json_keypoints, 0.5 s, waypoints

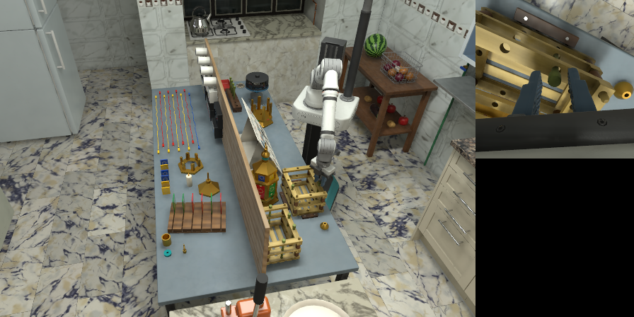R 648 200 141, -4 0 -100, 39 92 -2, 29. Base. Camera 1992 410 1369, -69 -34 -64, -44 90 0
{"arm": {"points": [652.2, 200.2, 260.4, 637.8, 177.0, 141.0, 657.3, 222.5, 140.0]}, "base": [0.0, 0.0, 0.000]}

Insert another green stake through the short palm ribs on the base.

{"arm": {"points": [651.4, 199.0, 284.8, 636.7, 173.5, 165.4, 658.0, 223.6, 164.4]}, "base": [-0.1, 0.0, 0.000]}
